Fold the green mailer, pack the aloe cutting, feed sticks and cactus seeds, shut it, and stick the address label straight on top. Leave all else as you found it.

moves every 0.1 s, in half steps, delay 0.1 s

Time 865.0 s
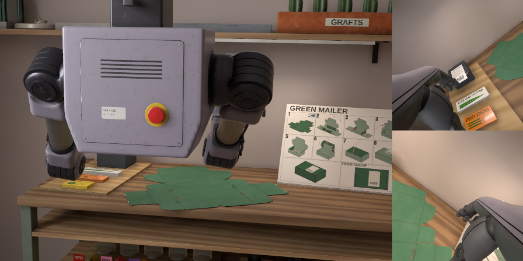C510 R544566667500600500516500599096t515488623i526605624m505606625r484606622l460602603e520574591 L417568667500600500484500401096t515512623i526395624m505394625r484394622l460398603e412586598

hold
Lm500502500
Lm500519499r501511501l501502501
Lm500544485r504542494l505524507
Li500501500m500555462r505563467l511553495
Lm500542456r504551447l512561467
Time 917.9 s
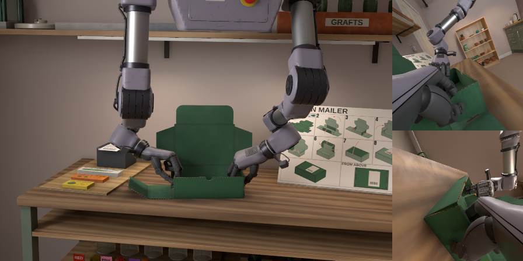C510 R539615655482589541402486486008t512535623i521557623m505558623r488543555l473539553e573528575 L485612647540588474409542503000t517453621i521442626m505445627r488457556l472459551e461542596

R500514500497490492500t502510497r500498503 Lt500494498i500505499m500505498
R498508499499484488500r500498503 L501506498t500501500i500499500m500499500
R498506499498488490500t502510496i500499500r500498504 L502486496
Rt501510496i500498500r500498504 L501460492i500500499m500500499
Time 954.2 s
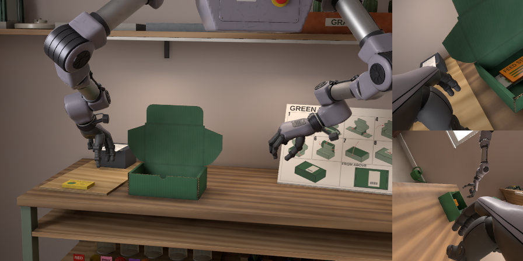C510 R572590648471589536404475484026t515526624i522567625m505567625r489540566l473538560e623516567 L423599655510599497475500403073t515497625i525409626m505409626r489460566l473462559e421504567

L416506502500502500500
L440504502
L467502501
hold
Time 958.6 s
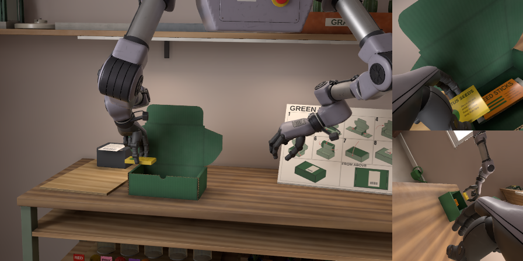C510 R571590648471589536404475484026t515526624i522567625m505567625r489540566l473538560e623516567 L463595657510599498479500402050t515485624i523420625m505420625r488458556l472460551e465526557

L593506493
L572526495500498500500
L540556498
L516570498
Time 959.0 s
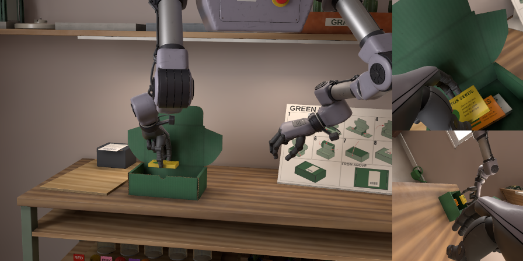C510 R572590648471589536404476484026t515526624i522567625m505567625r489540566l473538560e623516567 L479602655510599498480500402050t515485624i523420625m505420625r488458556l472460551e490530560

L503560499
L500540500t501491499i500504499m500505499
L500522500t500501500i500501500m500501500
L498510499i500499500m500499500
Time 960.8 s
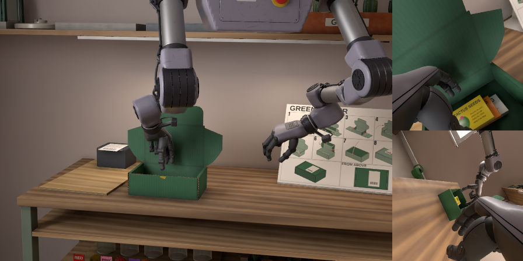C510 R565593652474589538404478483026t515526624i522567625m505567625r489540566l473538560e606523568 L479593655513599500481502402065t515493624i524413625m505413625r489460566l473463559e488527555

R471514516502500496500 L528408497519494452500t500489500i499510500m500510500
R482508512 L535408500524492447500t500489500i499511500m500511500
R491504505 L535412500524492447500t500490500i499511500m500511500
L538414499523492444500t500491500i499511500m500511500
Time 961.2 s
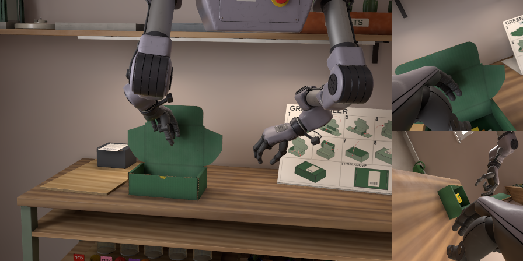C510 R560596655475589538403480483026t515526624i522567625m505567625r489540566l473538560e597526570 L487573655545588516490523403041t515481624i523425625m505426625r489460566l473463559e468516545

L538414499525492445500t500491500i499505500m500505500
L535418500524494447500t500495500i499505500m500505500
L529434500520494456500t500497500i500504500m500504500
L519454502512494468500t501500500i500502500m500501500
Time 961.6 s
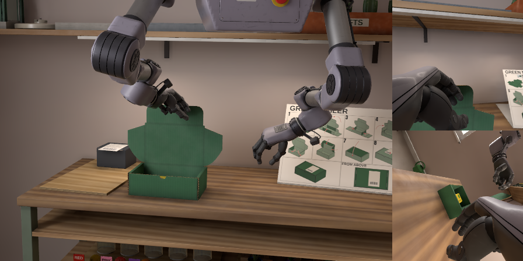C510 R560596655475589538403481483026t515526624i522567625m505567625r489540566l473538560e597526570 L496554655573561532506540408023t515472624i522434626m505434626r489460566l473463559e448506543

L510478502t501494499i500504499m500503499r500500499
L503494503t500499500i500501500m500501500r500500501
L501500503501500498500t500498500i500502500m500502500
Lt500494498i500504499m500504499r500500499l500500499
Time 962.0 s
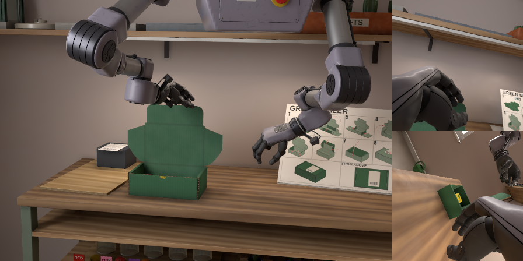C510 R560596655475589538403481483026t515526624i522567625m505567625r489540566l473538560e597526570 L498549656577552535513542410017t515469624i522437625m505437625r489460566l473463559e442504545

L500500500t500500501i500499500m500499500r500500499l500500501
Li500498500m500499500r500501500 B500501499
Lt500503501r500500501l500500501 B500508495
Lt500501500 B500519487
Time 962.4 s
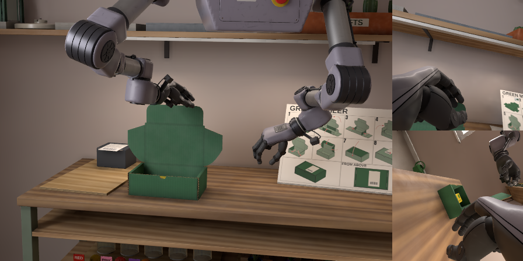C510 R560596655476589538403481483026t515526624i522567625m505567625r489540566l473538560e596526569 L498549656578552535513542410017t515469625i522437625m505437625r489460566l473463560e440504546

B501531478
B501542470
B502552464
B502558460
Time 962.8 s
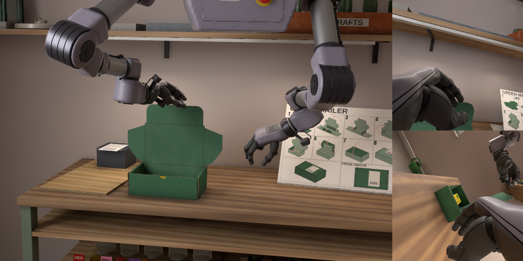C510 R549596652478589540402480490026t515526624i522567625m505567625r489540566l473538560e575526563 L487549657580552530506542410017t515469624i522437625m505437625r489460566l473463560e418504553

B502562456
R499500502 B502562455
B503562456
B502558459
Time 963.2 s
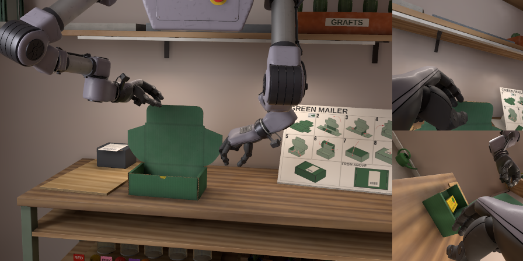C510 R528596648484589543402480504026t515526624i522567625m505567625r489540566l473538560e542526556 L467549661583552519494542410017t515469624i522437625m505437625r489460566l473463560e385504568

B502550464
B501542470
B501532477
B500520486
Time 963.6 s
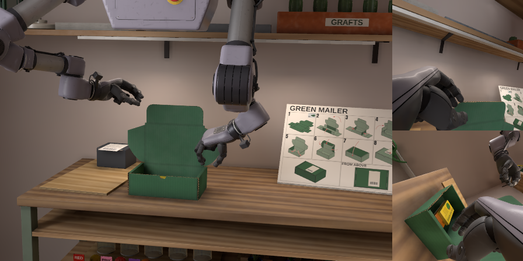C510 R511596647488589544403480514026t515526624i522567625m505567625r489540566l473538560e518526554 L452549667585552510484542411017t515469624i522437625m505437625r489460566l473463560e363504580

B500508494
hold
hold
hold
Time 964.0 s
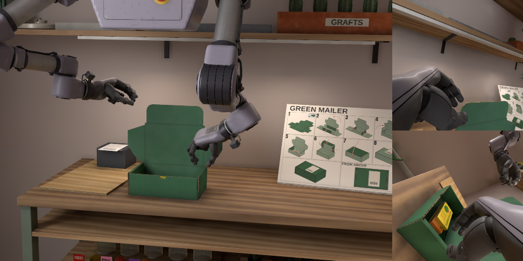C510 R509596647489589544403481516026t515526624i522567625m505567625r489540566l473538560e516526554 L450549668585552508483542411017t515469624i522437625m505437625r489460566l473463560e361504582

hold
hold
hold
R495510502t500503500i500498500m500497500 L520496509
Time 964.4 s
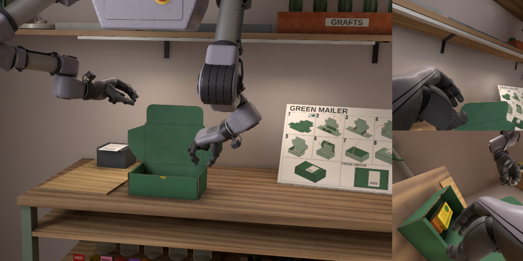C510 R509596647489589544403481516026t515526624i522567625m505567625r489540566l473538560e516526554 L450549668585552508483542411017t515469624i522437625m505437625r489460566l473463560e361504582

R492522503501500498500i500500501m500498499 L540494518
R500536500500500496500t500509498i500497499m500496498r500500498l500500498 L562494528500500500500
R495550502499500493500t500502500i500499500m500498500r500501500l500499500 L570494536
R497554503499498493500t500502499i500498499m500499500 L564508533
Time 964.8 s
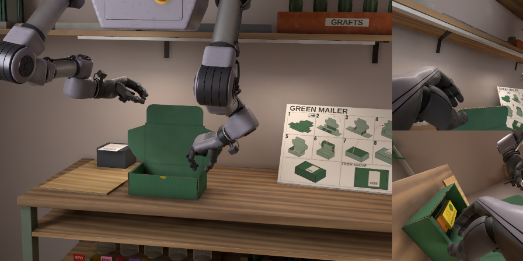C510 R507604648492589544403484516017t515532623i522565625m505564624r489540565l473538559e513528557 L462548673585552508483543411018t515469624i522436625m505437625r489460566l473463560e398520571

R497552501498498495500t501507498i500496499m500497499r500500499l500500499 L548526524
R496542498498500495500t502515495i499491498m500493497r500500497l500500497 L523536512500502500500
R496530498500500496500t501515495 L505538502t500498500i500501500m500501500
R496516498t501509497m500495499r500500497l500500498 L498526499t500495500i500504500m500505500
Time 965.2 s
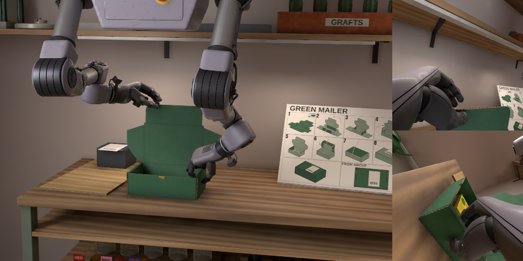C510 R507612648495590544402487515006t516539621i522560624m505560623r489540564l473538557e512530561 L469554677585552507482543411018t515469624i522436625m505437625r489460566l473463560e413525573

Rt499489504i500505502m500505503r500500503l500500502 Lt500495500
Rt500487504i500506502l500500503 Lt500495500i500505500m500505500
Rt500485504m500505502 Lt500495500i500505500m500505500
R500500500t500496501i500501500m500501500r500500501 Lt500495500i500505500m500505500
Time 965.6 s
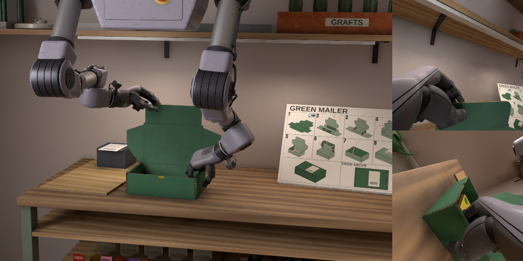C510 R507613648495590544402488515019t515530624i522564626m505564626r489540566l473537559e512530561 L468556677585552507482543411007t515464625i521441625m505443625r489460566l473463560e411526574

Rt500501500 Lt500495500i500505500m500505500
Rt500504499 Lt500498499i500502499m500500499
Ri500499500m500499500 Lt501491497i500505498m500502498r500500499l500500499
Lt501484493i499509496m500505496r500500497l500500497
R500502500 L498500499502500501500t502480492i499511496m500507497
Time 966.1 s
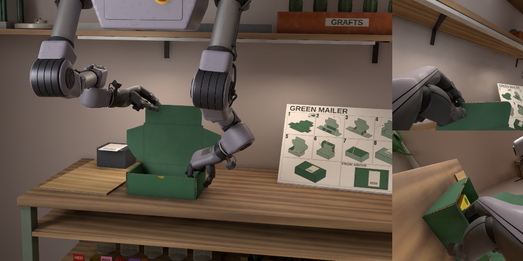C510 R507613648495590544402488515019t515530624i522564626m505564626r489540566l473537560e512530561 L469556677585552507482542411001t515461624i521443626m505447624r489460566l473463559e412525574

R500512500 L498502490512500499500r500500497l500500497
R500520500 L496504479522500495500i499512495m500507497r500500497l500500498
R501520498 L495508467535500491500t502483493l500500498
L493512462542502490500r500500497l500500498
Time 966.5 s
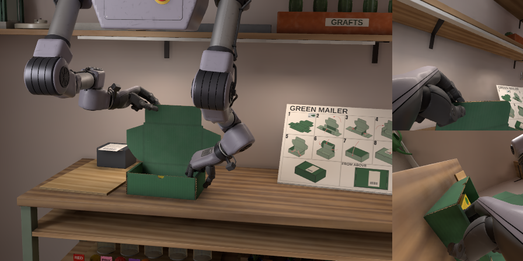C510 R507614648495589545402487515018t515530624i522564626m505564626r489541563l473537560e512530562 L468556674586548514483553417000t516459624i521443625m505448624r489460562l473463556e401523573

L492518459543502491500m500506497r500499497l500500498
R503516497r500499504 L492520459548500491500
Rr500499505 L495522467549500489500t500485494i499514495r500499497l500499498
L496524474551500488500
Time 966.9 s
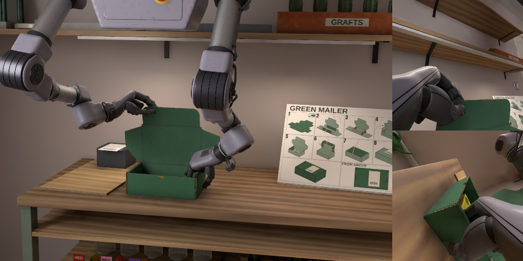C510 R507614648495589545402487515018t515530624i522564626m505564626r489541563l473537560e512530562 L466559665589535528487579440000t517457623i522441626m505448624r488459558l473463554e391523577

L497524481551500490500t498488495i499517494m500507496r500499498l500499498
L499524487551500490500
Rr500499505 L500528489551502490500t496490496m500508496r500498499l500499499
L500530491548502491500
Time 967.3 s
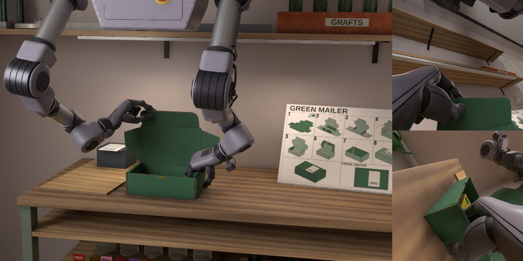C510 R507614648495589545402487515018t515530624i522564626m505564626r489541564l473537560e512530562 L465562662591515539495597474000t518455622i522439627m505447624r488458556l473461552e395530585

L500534491548500491500t496491496i498519492m500509495l500499499
Rr500499506 L501534494550502492500
Rr500498506 L502538496550502492500
L502544501548502491500t498490496i499513495m500508495l500499500
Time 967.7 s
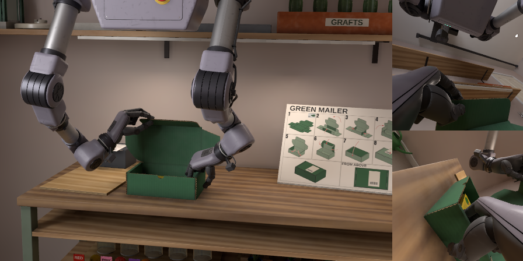C510 R507614648495589545402487515018t515530624i522564626m505564626r489540564l473537560e512530561 L465568660591493540502599511000t517457623i521442626m505447624r488457555l472460551e402537599

L501544498524500495500t499496499i500505499m500503499
L501538494490498502500t501500500i500499501m500501500l500501500
Rr500499506 L504534491471496507500i500498501m500501500l500501500
L510528498462494507500t501500499i500497500m500502498
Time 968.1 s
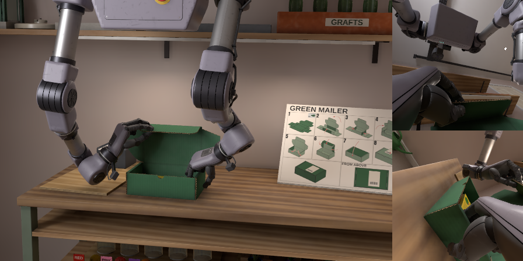C510 R507614648495589545402487515018t515530624i522564626m505564626r489539565l473537560e512530561 L465576659590488541504598520001t516458624i521442626m505442626r488457555l472460551e405540606

L513524506459492508500m500504498
L514522513458492510500t501501499i500496499m500505497
L516518523461494509500t501505500i501494500m500504496r500501502l500500502
L518514532466498507500t500510501i501494500m500502496r500501505l500501504
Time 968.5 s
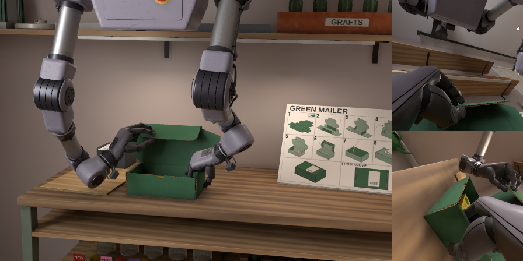C510 R507614648495589545402487515018t515530624i522564626m505564626r489539565l473537560e512530561 L467581661588506547498600491007t517460623i522439625m505437627r488457555l472461551e405538598

L514508533478500505500i500497500m500499497r500501505l500501504
Rt500499500i500501500m500501500 L506504525488500503500t499505501i500501500m500502498r500501505l500501505
Rt500496500i500504500m500504500 L493506497t499505501i500499500m500499499r500501505l500501505
R503516499r500500505 L477510468t499507500i500495500m500496499r500501504
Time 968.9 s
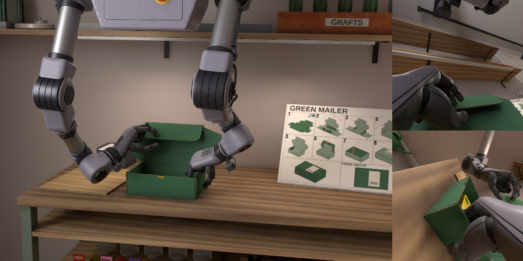C510 R507614648495589545402487515019t515530624i522564626m505564626r489539566l473537560e512530561 L469583667588515546496597477020t516469624i522435626m505434624r488458562l473462556e405537597

R502484495498500505500 L457510450497500507500t499510500i501491500m500491499r500501503
R505444489498500514500 L437506445494502517500t500511500i501489500m500488499r500501502l500500501
R505410489502502521500r500501499 L413498459493504536500t500512500i501489500m500486500
R508404488502502521500t500499500r500501496 L403490483489504550500t500512500i501489500m500489501
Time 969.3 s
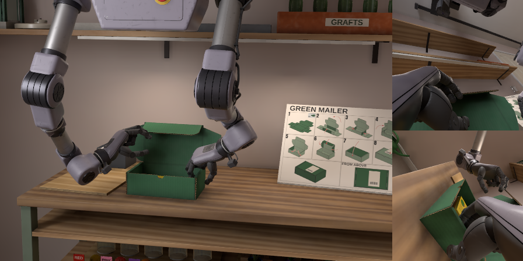C510 R508606646489589545403481515026t515526624i522568626m505568626r489539570l473537560e517527555 L458585656586525544485595474041t515480625i523425626m505424623r489460566l473462559e391530588

R531420479502504516500t500496500i500504500m500504500 L399484496488506556500t500512500i501489500m500491502
R564440465500506509500t500492500i501507500m500507500 L403482501487508558500t500511500i501489500m500492501
R579448461499508506500t500490500i501510500m500510500 L430474506496514553500t500511500i501489500m500491501
R576444466499508506500t500489500i501511500m500511500 L454460514507524547500t500508500m500493500
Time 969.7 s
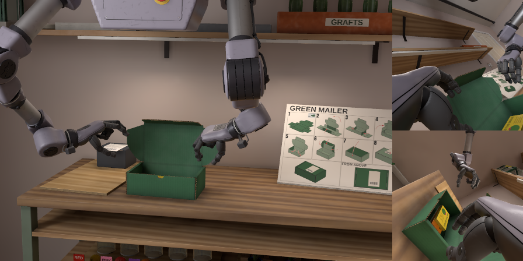C510 R517589640483587545406472519036t515521624i523573626m505573626r489540566l473537560e545516544 L435583655569563535445578469069t515495625i524411626m505411625r489460566l473462559e360509588

R556436488500500509500t500489500i501511500m500511500 L482448525517536540500
R534426513501488512500t500488500i501511500m500511500 L504436530523546537500
R515418535500482515500t500488500i501511500m500511500 L519432535527552534500
R501414547500478515500t500489500i501510500m500510500 L528432536527554532500
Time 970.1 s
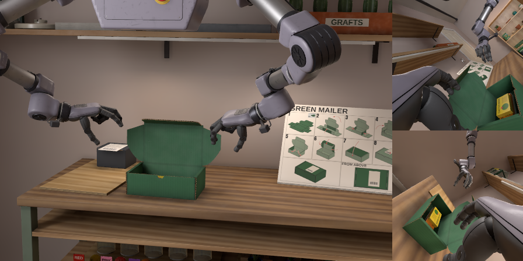C510 R527574640475586544408465516064t515507624i524586626m505586626r489540566l473537560e582498551 L432571660557578526419559499081t515501625i525406626m505405625r489460566l473462559e343494607

R486430555500468509500t500493500 L537444539524556524500
R473450560503454503500 L546460540523558517500
R465470563506450501500 L547480541518556513500
R464488561509450495500 L553494539512552508500
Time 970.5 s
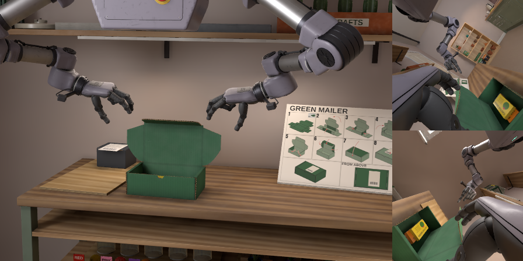C510 R522561651459584536409460490081t515499624i525594626m505594626r489540566l473537560e579514565 L441560668553583517420541544081t515501625i525406626m505405625r489460566l473462559e355514610

R460496559507450494500 L558498537509548504500
R466498551505458494500 L551498534507542503500
R475498537502468495500 L538498523503532503500
R486498516 L523500508499518502500
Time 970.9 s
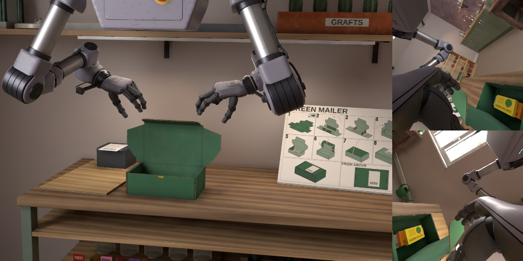C510 R515560663452584526416465458081t515498624i525595626m505594626r489540566l473537560e551538586 L452559675554584506439534571081t515501625i525406626m505405625r489460566l473462559e389538619

R494500504500496500500 L506502501500506500500
R499502497
hold
R499506502501500498500 L502506501
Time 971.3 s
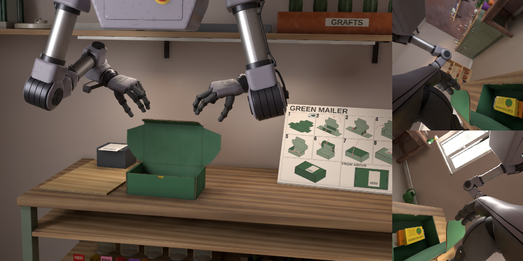C510 R513559664451584524418465454081t515498624i525595626m505594626r489540566l473537560e550539588 L453559676553585503442534574081t515501625i525406626m505405625r489460566l473462559e392539620

R496526500502502495500 L504526500503498503500
R491542500504506491500 L504544502508496506500
R490548502505508489500 L504550502509496509500
R489550504505508489500 L503550503509496509500
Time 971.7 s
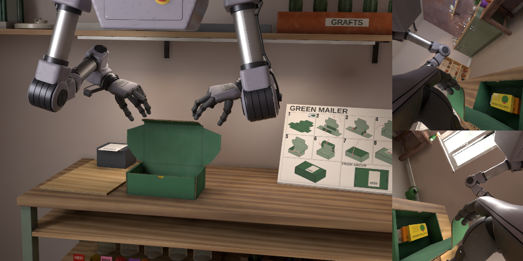C510 R512566664456586527415470456081t515498624i525595626m505595626r489540566l473537560e540541587 L454566676551586507440529574081t515501625i525405626m505405625r489460566l473462559e399541616

R489550504505508489500 L505548504510496507500
R490542498505512489500 L504542500507492508500
R485524489504526491500 L506524487506476507500
R484508482501538494500 L506508476505462504500
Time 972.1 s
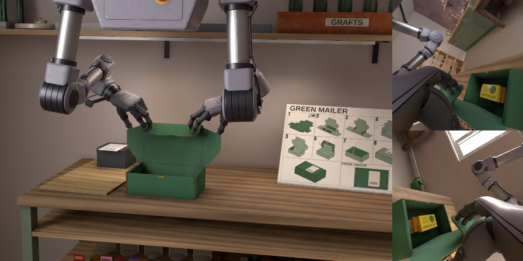C510 R510576665465588533410478463081t515498624i525595626m505595626r489540566l473537560e527540582 L455576677546588515434522572081t515501625i525405626m505405625r489460566l473462559e406541609

R483502479499540497500 L507502475501460503500
R484500486500536500500m500499500 L509500480500464500500
R484498491501532503500 L512498483499468497500
R480498487499528506500t502503501 L512498479498472495500
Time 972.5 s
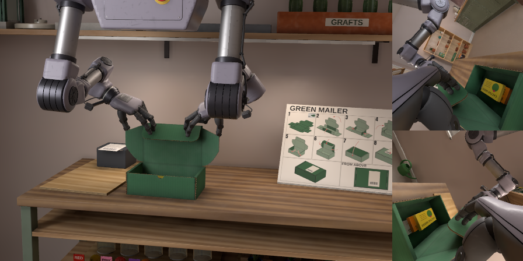C510 R507576661477588541403479489084t514496624i525595626m505595625r489540566l473537560e517535570 L456576673539588528416521551084t514503624i525405626m505405625r489460566l473462559e409537594

R479498488500522509500t502504501 L513498480497478492500t502497501
R478496490501516512500t502505501 L517498481496484489500t502496501
R477496492502510516500t502506501 L516496483494492484500
R478494495501504522500 L517494486492496479500m500502501
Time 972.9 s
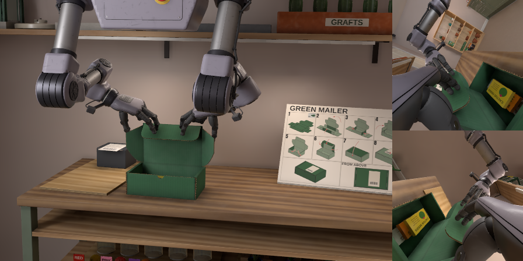C510 R503575659476586545404472503083t515496624i525595626m505594625r489540566l473537560e513532564 L459575669540586531412528538084t515504624i525405626m505405625r489460566l473462559e409533587

R480492500501500531500t502506501 L517490492488500473500t501492501i500503500m500504500r500500499l500500499
R488490503501498533500t501507501 L515490496487502470500t500487502i500505501m500506500r500500497l500500497
R494492504502500521500 L508494501493500481500
R497498503501500507500t500508501 L502498501t500490501i500502500r500500497
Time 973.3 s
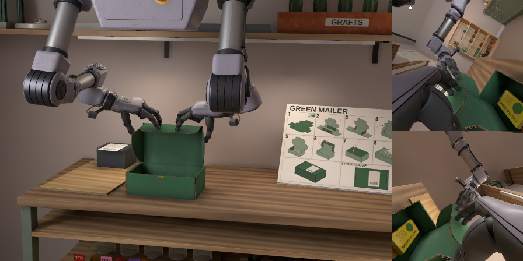C510 R499573659460580545411454503083t516497624i525595626m505594625r489540566l473537560e524532562 L462573667555580524418546535077t515501625i525408626m505410625r489460564l473462558e399533589

R498500499 Lt500496500m500499500r500500497l500500498
L501500498501502498500t500498500i500499500l500500498
L502500501t500499500m500498500r500499498l500499498
L502500501500500500500t500499500i500498500m500498500r500499500
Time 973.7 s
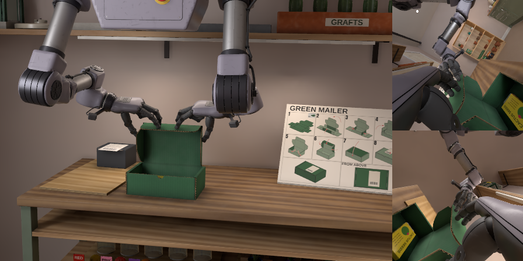C510 R499573659459579545412453503081t516499625i525595626m505594625r489540566l473537560e525532562 L463573667557579524419548535076t515500625i525409626m505410625r489460561l473462555e399533590

Lt500499500l500499501
Rt500506500 Lt500499500r500500502l500500502
Rt499506500 Lt500499500m500499500r500501502
Lr500501502l500501502
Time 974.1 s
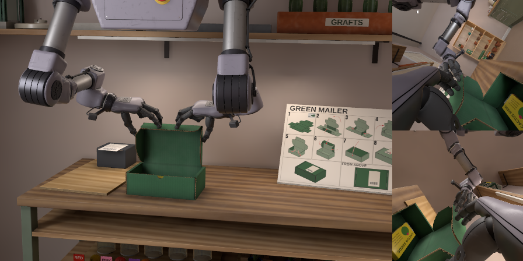C510 R499573659459579545412452503080t516499624i525595626m505594625r489540566l473537560e525532562 L463573667557579524419548534079t515502624i525407626m505408625r489459562l473462556e399533590

Lr500500502
R499500502499502502500 Lr500500502
R502498510496516514500t500504501 L500500504497500492500l500500501
R504494520490536526500t500504501 L501498507491500481500t500498500
